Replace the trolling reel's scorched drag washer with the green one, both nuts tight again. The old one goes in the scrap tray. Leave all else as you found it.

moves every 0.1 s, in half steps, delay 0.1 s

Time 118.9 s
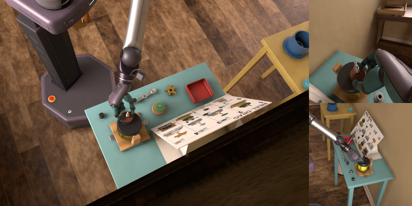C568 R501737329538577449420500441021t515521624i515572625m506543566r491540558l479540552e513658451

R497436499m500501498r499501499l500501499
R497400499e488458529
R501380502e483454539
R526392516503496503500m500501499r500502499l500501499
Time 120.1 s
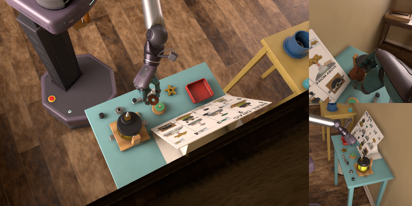C568 R530723344537583459428498431022t515521624i515572625m506545563r490543556l478542550e505665470

R618552565510484509500
R620552564510484509500
R620552564510484509500e504534488
R620552564510482509500e507538480
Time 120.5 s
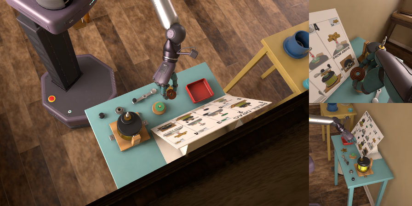C568 R549731354536587466434498425022t515521624i515572625m506545563r490543556l478542550e505670470

R620552564510482509500
R618552565510484509500
R618554565510484509500
R615556562508484510500
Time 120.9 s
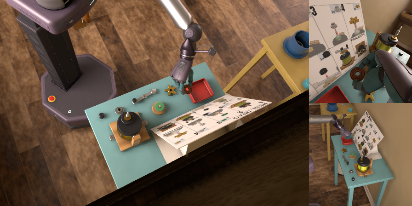C568 R569740365533591474441499419022t515521624i515572625m506545563r490543556l478542550e507676464

R609560558508484510500
R587566547507486508500
R563568535507488506500
R537550522
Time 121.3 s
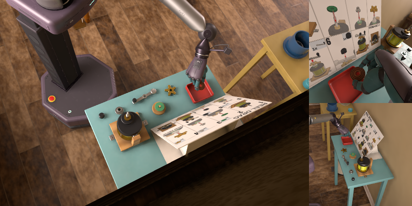C568 R586750374530593480448499415022t515521624i515572625m506545563r490543556l478542550e510681454

R517528510
hold
hold
Rt500517496
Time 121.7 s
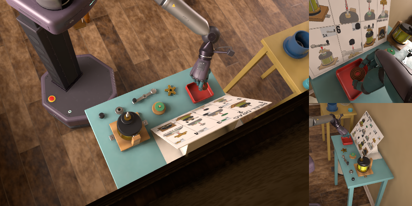C568 R589756376530594482450500414022t515521624i515572625m506545563r490543556l478542550e511683451

hold
R496500500
R490514496
R484532491
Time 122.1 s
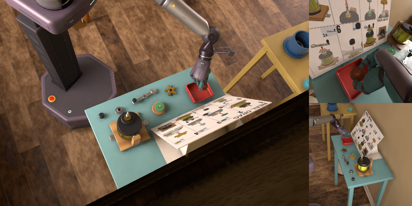C568 R589756376530594483450500413022t515521624i515572625m506545563r490543556l478542550e511683451

R486546491e495532487
R488550492e495536483
R494544496e496532480
R496536500t501513497i502487497e496524484
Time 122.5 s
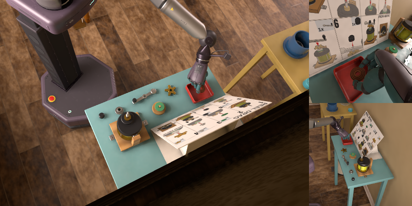C568 R587763375530594483450500413022t515521624i515572625m506545563r490543556l478542550e510688449

R496522501t500504499i501496499
Rt500499500i500501500
R497504499t500497500i500503500
Rt500495500i500505500
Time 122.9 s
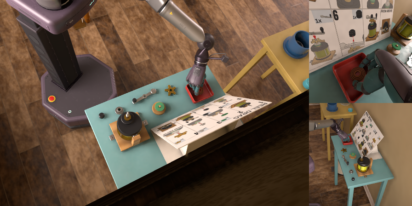C568 R587767375530594483450500413024t515520624i515573625m506545563r490543556l478542550e510689448

Rt500492500i500508500m500499505r500498504l500499504
Rm500499506r500499504l500499503
Rt501496500i500504500m500500506r500498507l501498506
Rm500500506l500499502
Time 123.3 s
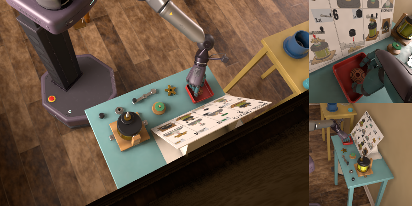C568 R587767375530594483450500413035t514512624i515581625m506544567r490541559l478541553e510689448

Rm500500505r500500504l500500502
Rm500499504r500500502l500500502
Rr500500502
Rm500500501
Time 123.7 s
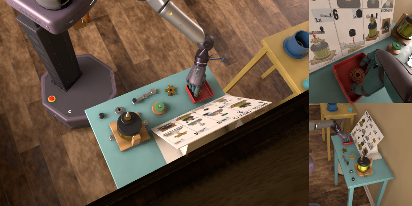C568 R587767375530594483450500413036t515512624i515582625m506543573r490541565l478540558e510689448

Rm500500501r500500502l500500502
hold
Rl501500501
hold
R496492500l501499501
R493468498
R485442495499504496500
R455430483494508490500
